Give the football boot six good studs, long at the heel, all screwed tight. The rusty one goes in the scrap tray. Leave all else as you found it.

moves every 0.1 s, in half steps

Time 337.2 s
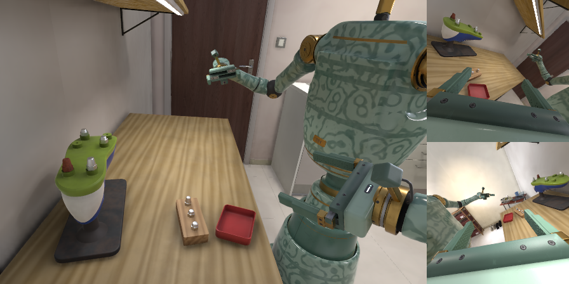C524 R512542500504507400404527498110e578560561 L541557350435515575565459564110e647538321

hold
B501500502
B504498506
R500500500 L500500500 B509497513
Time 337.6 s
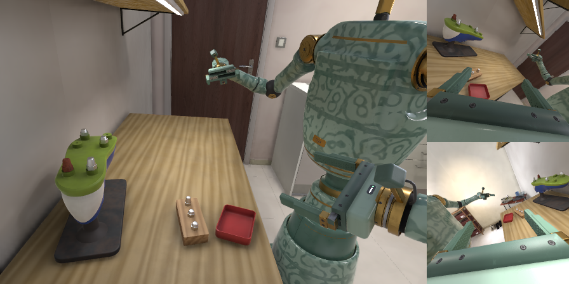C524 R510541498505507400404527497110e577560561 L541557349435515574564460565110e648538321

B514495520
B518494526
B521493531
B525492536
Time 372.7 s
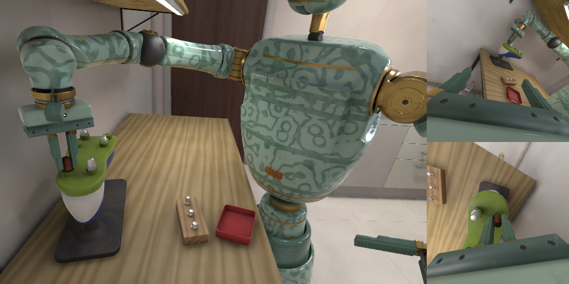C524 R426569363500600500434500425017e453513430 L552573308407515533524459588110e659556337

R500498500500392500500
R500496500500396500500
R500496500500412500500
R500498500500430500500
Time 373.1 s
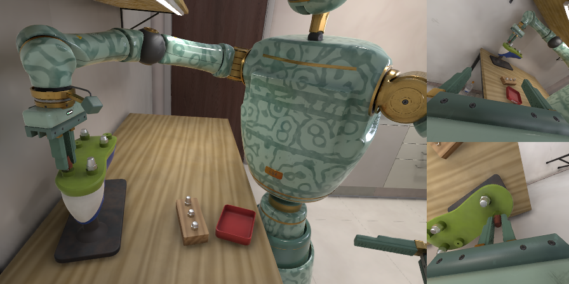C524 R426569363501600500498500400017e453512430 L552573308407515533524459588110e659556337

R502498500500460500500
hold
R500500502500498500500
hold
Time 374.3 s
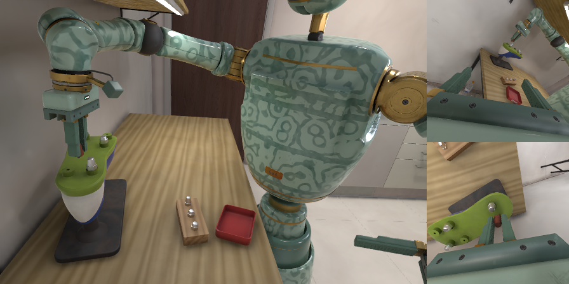C524 R433562364496600495499495400017e451507437 L552573308407515533524459588110e659556337

R589492512465542516500e466514584
R601502514458548510500
R609512513454550504500
R617534517460550494500
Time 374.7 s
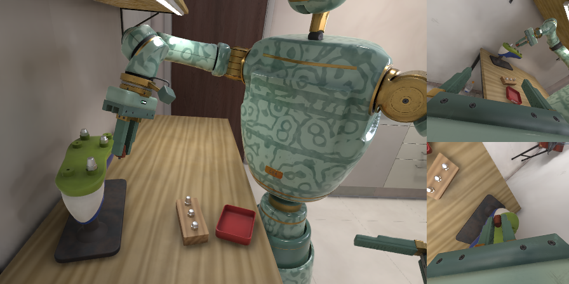C524 R456563367480593468463463415017e445511452 L552573308407515533524459588110e658556337

R621554521469550481500
R621572523479548471500
R623582523483548469500
R621586523491548466500
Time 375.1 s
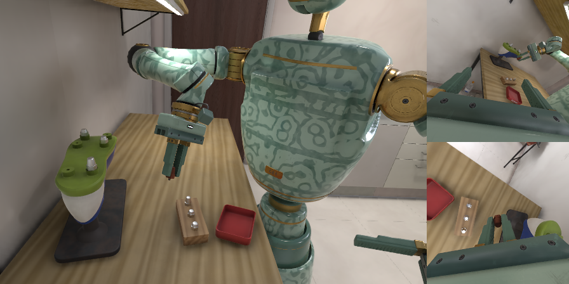C524 R482578372485591460429462440017e444523450 L552573308407515533524459588110e658556337

R625586525496548462500
R623586529508550464500
R624588533524550465500
R616588533537548470500e555566420
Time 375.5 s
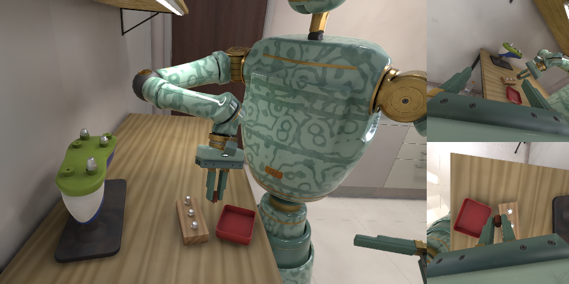C524 R508597378496597475406488469017e451540437 L552573308407515533524459588110e658556337

R604586534543546478500e561552421
R575576527538536488500
R547560518526522495500
R522542509512510497500
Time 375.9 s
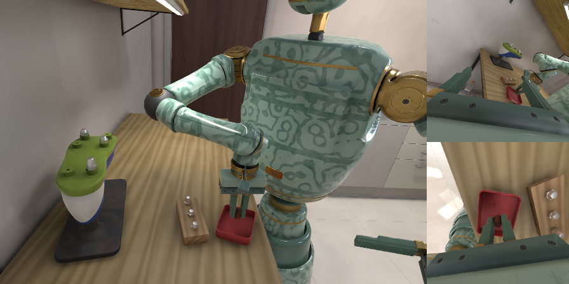C524 R523612383500600499401500490017e462551424 L552573308407515533524459588110e658556337

R506522504
R500508502500500500500
hold
R500500500
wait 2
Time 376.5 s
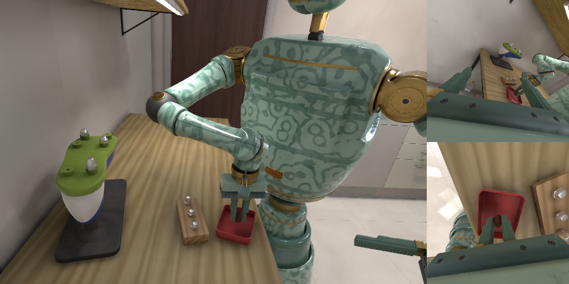C524 R523614383501600500400501490017e463553424 L552573308407515533524459588110e658556337

R500502500
R500506500
R500512500
R500520502e502502500
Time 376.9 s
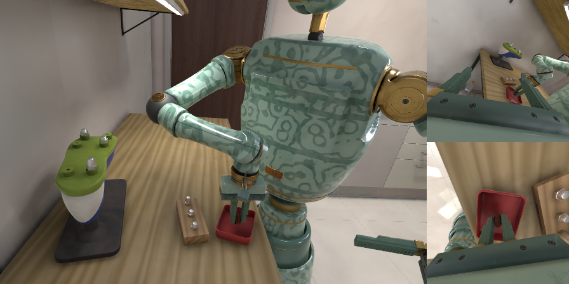C524 R523616383501600500400501490017e464553424 L552573308407515533524459588110e658556337

R500518502e500498496
R500512500e500494496
R500506500e500496496
hold
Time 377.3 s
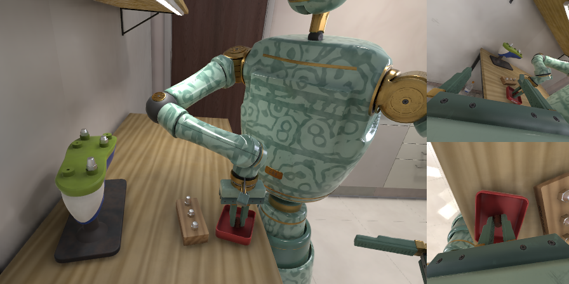C524 R523619383501600499400501490017e464553424 L552573308407515533524459588110e659556337

hold
hold
R500500502500500500510
hold
R500500500
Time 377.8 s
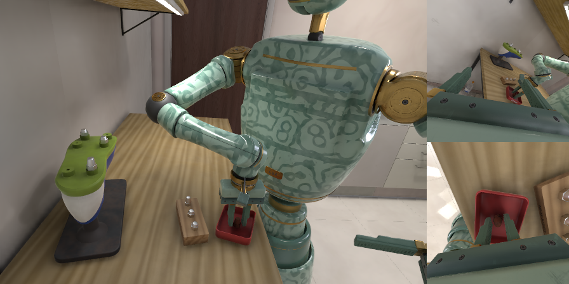C524 R523619383501600500400501490027e464553424 L552573308407515533524459588110e659556337

R500496500
R500492500
R500478500
R498464502500502500507
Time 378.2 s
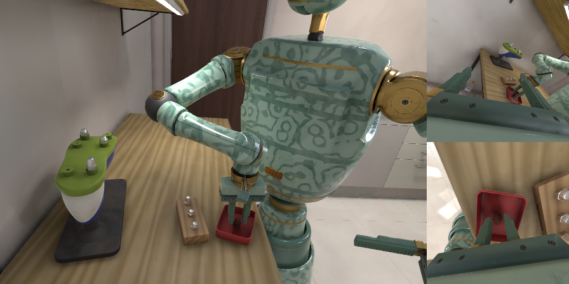C524 R523617383501600500400501490027e463552423 L552573308407515533524459588110e659556337

R488452507500506500500
R472446511500512500500
R449456518502524500500
R427470527502534500500
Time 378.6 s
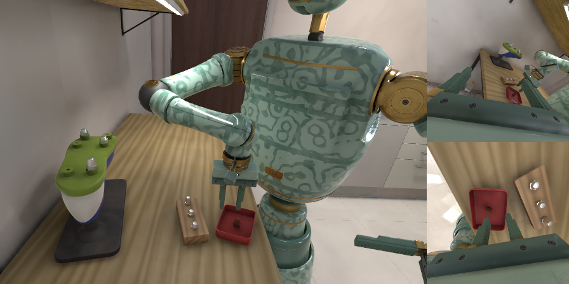C524 R517607385500600500400500500034e458545427 L552573308407515533524459588110e659556337

R413484534500540500500
R405494536500544500500
R409500534502542500500
R419502532502538500500
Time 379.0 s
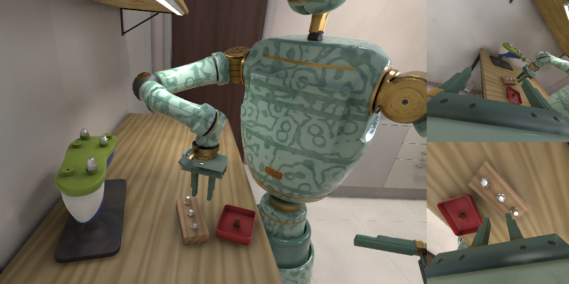C524 R498605392501600500405501531034e448544445 L552573308407515533524459588110e659556337

R437502525500530502500
R461502516500518502500
R480502507500508502500
hold
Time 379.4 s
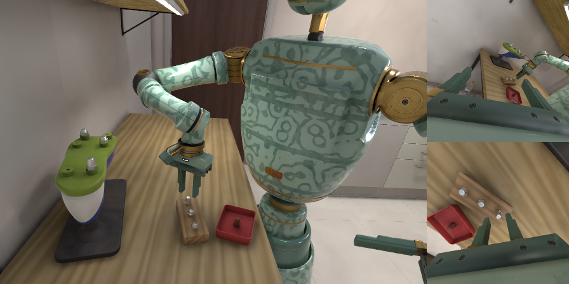C524 R488605396500600500411500545034e446543454 L552573308407515533524459588110e659556337

hold
hold
R502502502
R500506502
R500512502
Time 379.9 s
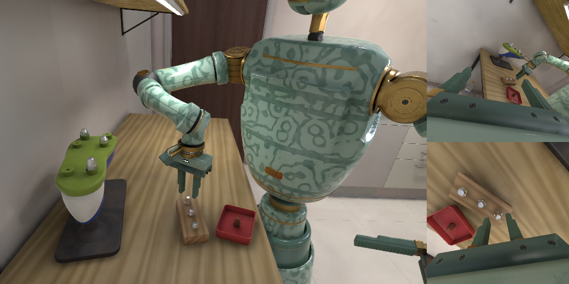C524 R488606396500600500411500545034e446544454 L552573308407515533524459588110e659556337

R500518502
R502524502
R500528502
R500526502
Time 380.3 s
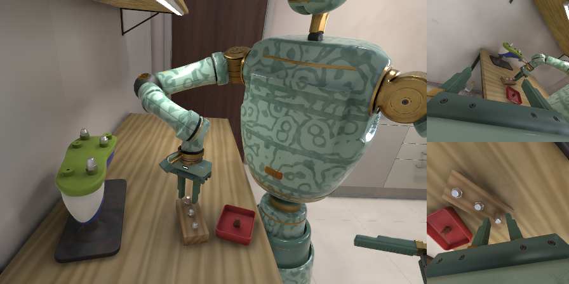C524 R488611396500600500411500545034e447546455 L552573308407515533524459588110e659556337

R500522502500500500494
R502512500
R500506500500500500494
R500502500
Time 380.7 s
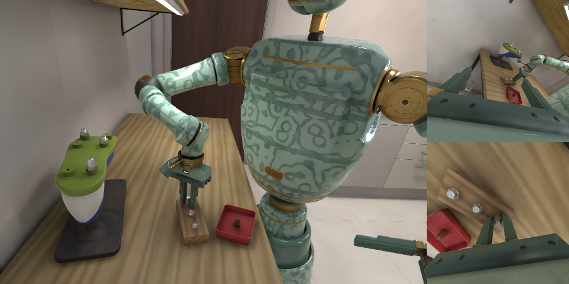C524 R488614396500600500411500545022e447548455 L552573308407515533524459588110e659556337

R500500502500500500494
hold
R500500500500500500494
hold
hold
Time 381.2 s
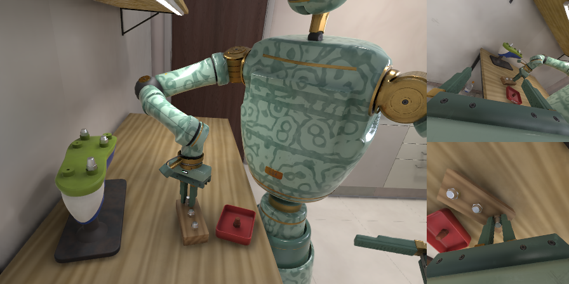C524 R488614396500600500411500545017e447548455 L552573308407515533524459588110e659556337

hold
R500494500
R500488500
R496470498500496500500
R490450494498490500500
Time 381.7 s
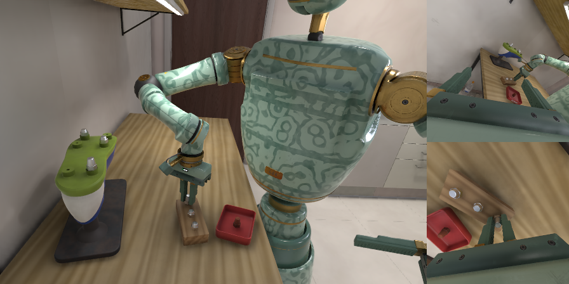C524 R488613396500600500411500545017e447546455 L552573308407515533524459588110e659556337

R473432485490474506500
R455420474483458513500
R438414463475444523500
R426412453469434533500
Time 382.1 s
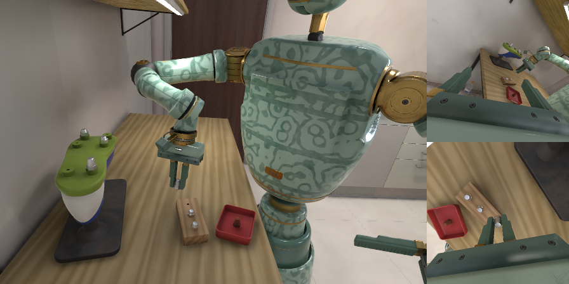C524 R479595391493599487402495517017e443535458 L552573308407515533524459588110e659556337

R422412453474432539500
R422412455484432541500
R422412455498432538500
R424414459508434536500
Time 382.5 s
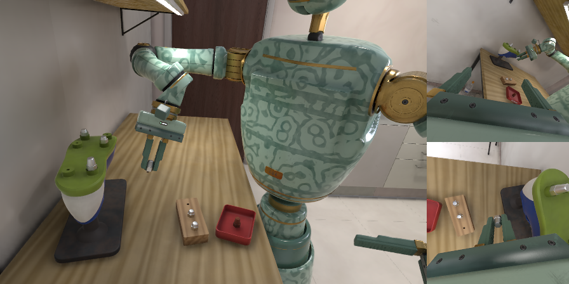C524 R462577381478592467410468469017e442522463 L552573308407515533524459588110e659556337

R426420461515434531500
R426432461519434529500
R426452461523434525500
R428472465529434521500
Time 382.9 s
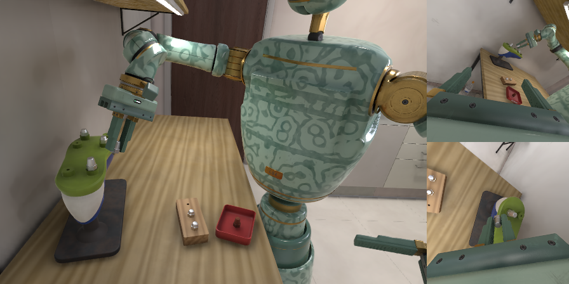C524 R446563372476591467444460428017e443512460 L552573308407515533524459588110e659556337

R430488467536432510500
R435498471544432498500
R441504475544436488500
R451502480539444482500
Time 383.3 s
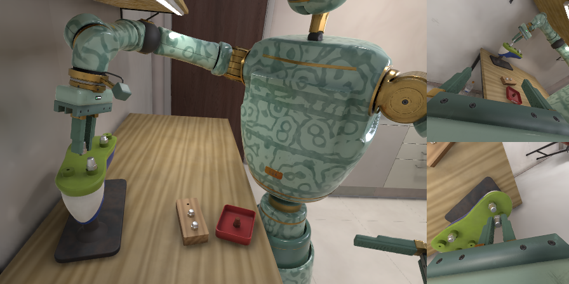C524 R432562365489598486487485402017e448506444 L552573308407515533524459588110e659556337

R465502485529458485500
R478502491518472489500
R490504496510486494500
R496502500
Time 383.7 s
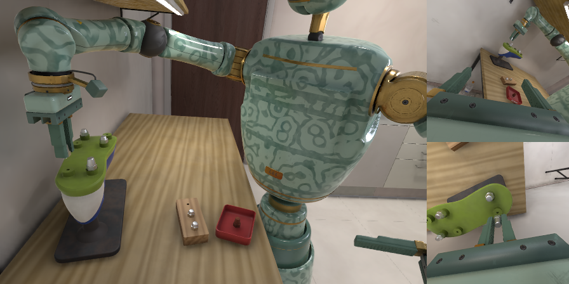C524 R426562363500600500509500400017e455507429 L552573308407515533524459588110e659556337

hold
hold
R500502502
R500504502
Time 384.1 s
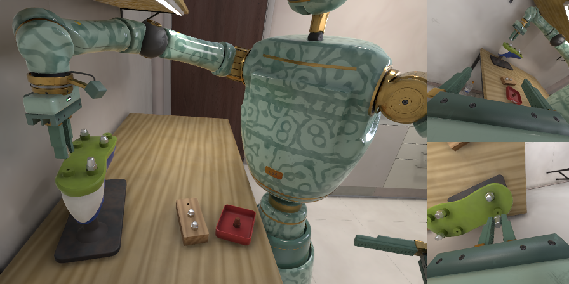C524 R426563363500600500509500400017e455507429 L552573308407515533524459588110e659556337

R500512502498500500500
R502518502
R502522502
R502520502
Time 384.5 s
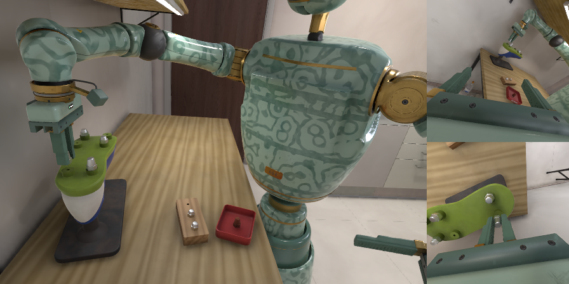C524 R427567363500600500509500400017e454509430 L552573308407515533524459588110e659556337

R500516500
R500512500
R500508500
R500506502
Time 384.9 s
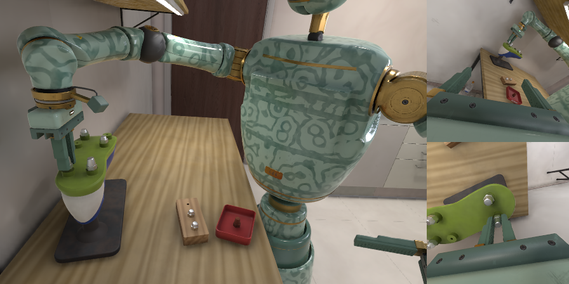C524 R426570363500600500509500400017e453511430 L552573308407515533524459588110e659556337

R500504502
R500502502
hold
hold
R500502502500524502500
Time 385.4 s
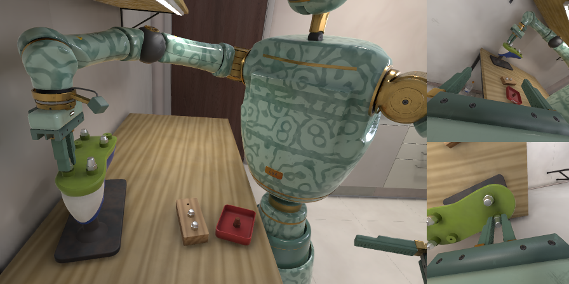C524 R427570363500600500507500400017e453511430 L552573308407515533524459588110e659556337

R500502502500550500500
R500502502500576500500
R500502502500596500500
R500502502498606500500
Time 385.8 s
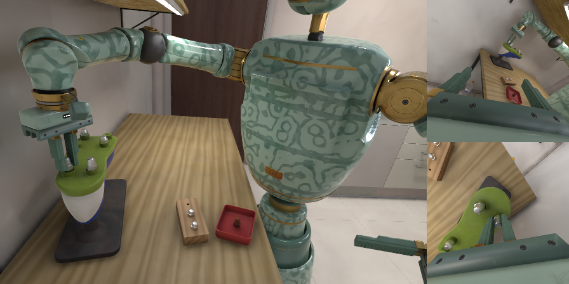C524 R427570363500600500458500409017e453511430 L552573308407515533524459588110e659556337

R500502502498608500500
R500502504498608498500
R502502504498608498500
R502502504498608500500
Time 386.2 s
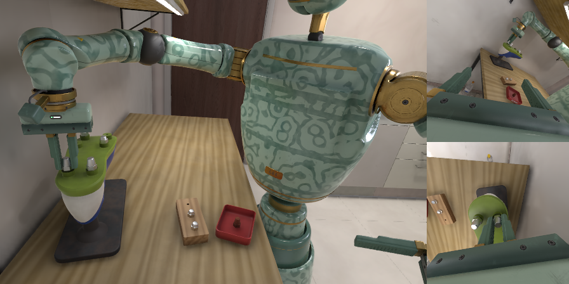C524 R426570363500600499406500466017e453512430 L552573308407515533524459588110e659556337

R502502504500608500500
R502502504500608498500
R502502504498608498500
R502502504498608498500
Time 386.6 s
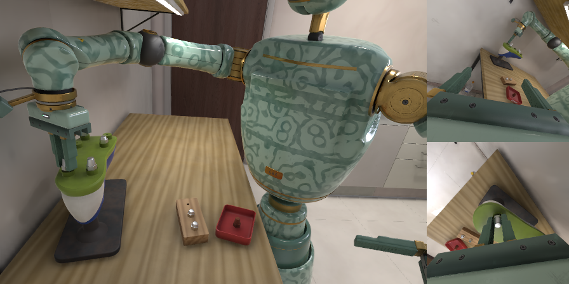C524 R426570363499600499414500551017e453513431 L552573308407515533524459588110e659556337

R502502504500610498500e498518498
R504502504500610498500
R504502502500608498500
R504502502500606498500
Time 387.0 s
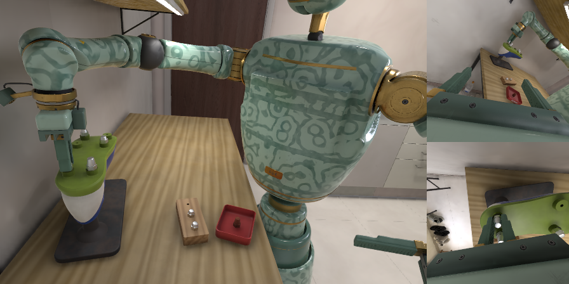C524 R426570363499600500475500597017e452516431 L552573308407515533524459588110e658556337

R504502502498608498500
R504502502498608498500
R504502502498606498500
R504504502498608498500
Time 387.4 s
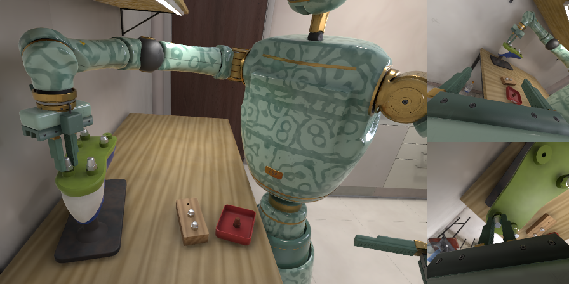C524 R426570363499600500551500586017e452517430 L552573308407515533524459588110e658556337

R502504502498610498500
R502504502498608498500
R502504502498606498500
R502504502498608498500
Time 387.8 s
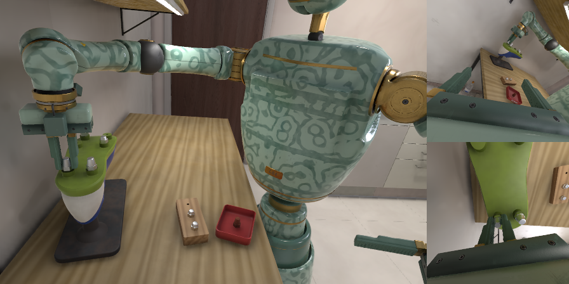C524 R426570363499600500597501524017e452519430 L552573308407515533524459588110e659556337

R502504502498606498500
R502504502498590498500
R502504502500570498500
R502504502500540498500
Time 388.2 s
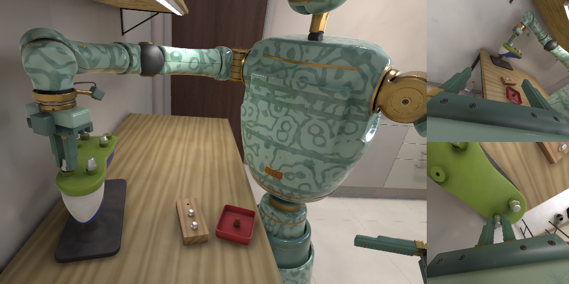C524 R426570363500600500594500465017e452521430 L552573308407515533524459588110e659556337

hold
hold
R502502502500478500510
R500500502502450500509
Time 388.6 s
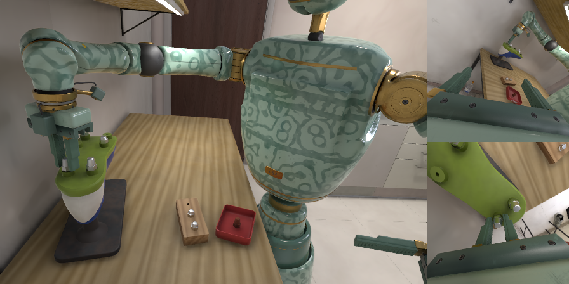C524 R426570363500600500597500474026e452521431 L552573308407515533524459588110e659556337

R500498502502422500500
R500496500500402500500
R500496502500394500500
R500498502500392500500
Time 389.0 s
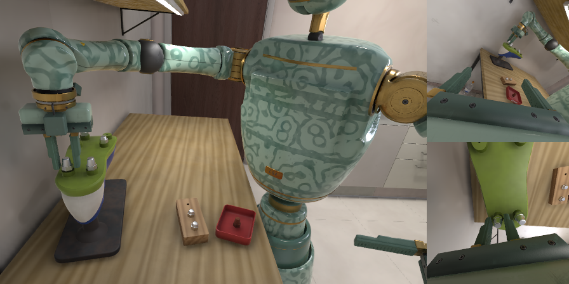C524 R426570363500600500590500544026e452519431 L552573308407515533524459588110e659556337

R502498500502394502500
R502498500502394502500
R502498500500392500500
R500500502500392500500
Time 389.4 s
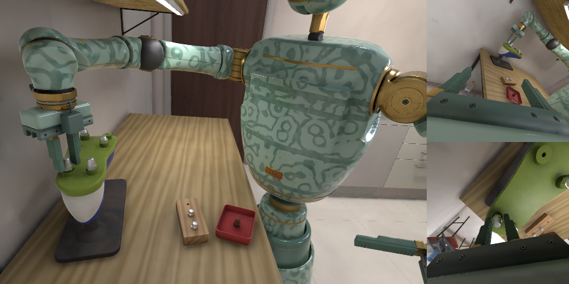C524 R427570363500600500532500595026e452517431 L552573308407515533524459588110e659556337

R500498502500392500500
R500498500502394502500
R500498500502392502500
R500500500500392500500
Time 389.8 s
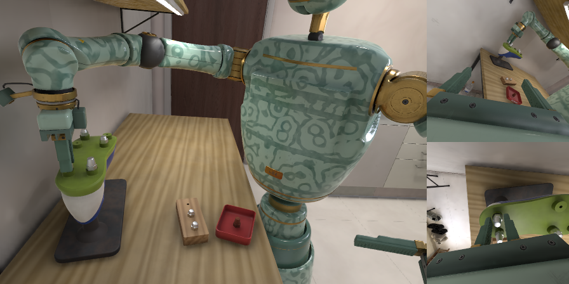C524 R426570363500600500463500593026e453515430 L552573308407515533524459588110e659556337

R500498500500394500500
R500498502500394500500
R502498500502392502500
R500500500502392502500
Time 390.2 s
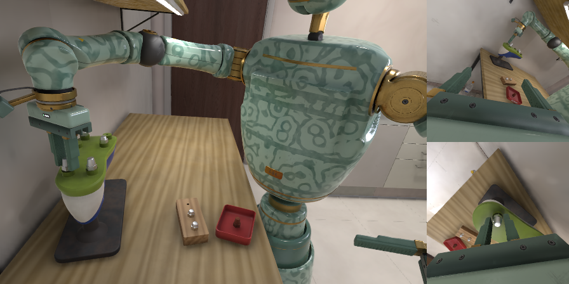C524 R427570363499600500405499530026e453513430 L552573308407515533524459588110e659556337

R500500500500392500500
R500498502500392500500
R500498502502394500500
R502498502502394500500
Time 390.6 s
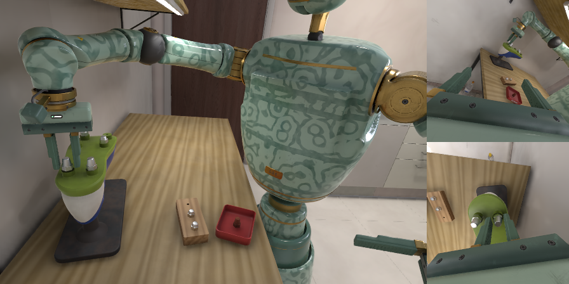C524 R426570363500600500412500453026e453512430 L552573308407515533524459588110e659556337

R502500500500394500500
R500500502500392500500
R500498502502392502500
R500498500502396502500
